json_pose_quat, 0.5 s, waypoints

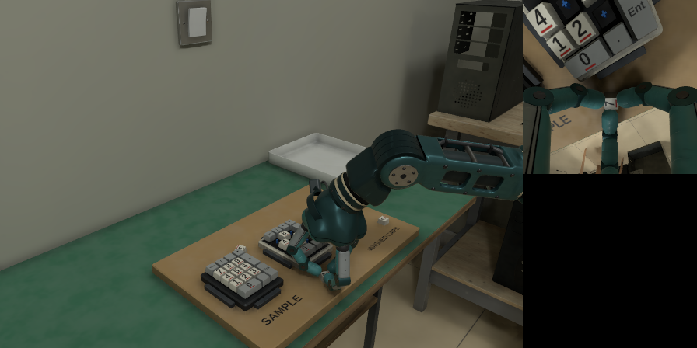R 437 85 884, 7 -4 -100, -100 -2 -7, 15, tips 0 -15 137, 15 9 137, -13 7 137. Base. Camera 361 683 1350, 27 -86 -43, -95 -30 0
{"arm": {"position": [0.437, 0.085, 0.884], "rotation": [0.013, -0.713, 0.700, -0.038], "gripper": 0.015, "thumb": [0.000, -0.015, 0.137], "index": [0.015, 0.009, 0.137], "middle": [-0.013, 0.007, 0.137]}, "base": [0.000, 0.000, 0.000]}

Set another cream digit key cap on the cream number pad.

{"arm": {"position": [0.441, 0.083, 0.907], "rotation": [0.013, -0.693, 0.720, -0.034], "gripper": 0.000, "thumb": [0.000, -0.008, 0.132], "index": [0.005, 0.003, 0.130], "middle": [-0.005, 0.002, 0.130]}}
